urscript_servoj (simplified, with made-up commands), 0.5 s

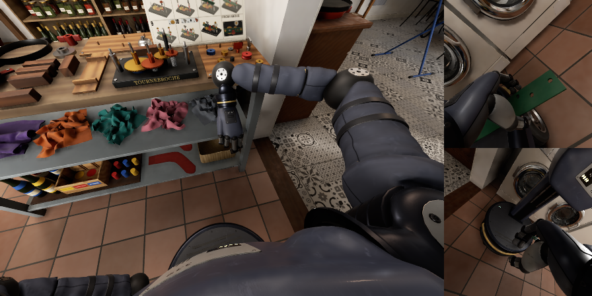R joints 86 36 -91 95 120 -102 -114, 419 -149 688, -1 2 -100, -100 9 1, 23, tips 15 28 125, 24 66 125, 6 65 125, -10 40 66, -21 39 60. L joints 28 46 -121 94 59 -50 -121, 15 297 267, -2 0 -100, 99 -17 -2, 61, tips 15 -9 125, 24 -84 126, 7 -85 126, -10 -41 64, -22 -40 57. Torso joints 423. Base. Camera 120 -20 1124, 55 -16 -82, -28 -96 0
right: servoj([1.4923, 0.6254, -1.5859, 1.6500, 2.1030, -1.7820, -1.9865])
right: rq_move(195)
right: set_thumb([0.015, 0.028, 0.125])
right: set_index([0.024, 0.066, 0.125])
right: set_middle([0.006, 0.065, 0.125])
right: set_ring([-0.010, 0.040, 0.066])
right: set_little([-0.021, 0.039, 0.060])
left: servoj([0.4836, 0.8003, -2.1147, 1.6341, 1.0246, -0.8781, -2.1129])
left: rq_move(94)
left: set_thumb([0.015, -0.009, 0.125])
left: set_index([0.024, -0.084, 0.126])
left: set_middle([0.007, -0.085, 0.126])
left: set_ring([-0.010, -0.041, 0.064])
left: set_little([-0.022, -0.040, 0.057])
set_torso([0.423])
set_base([0.000, 0.000, 0.0000])

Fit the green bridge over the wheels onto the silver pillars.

right: rq_move(196)
right: set_index([0.024, 0.065, 0.126])
right: set_little([-0.021, 0.040, 0.059])
left: servoj([0.4742, 0.7761, -2.1089, 1.6412, 1.0093, -0.8933, -2.0777])
left: rq_move(93)
left: set_ring([-0.010, -0.040, 0.066])
left: set_little([-0.021, -0.039, 0.060])
set_base([0.000, 0.000, 0.0003])
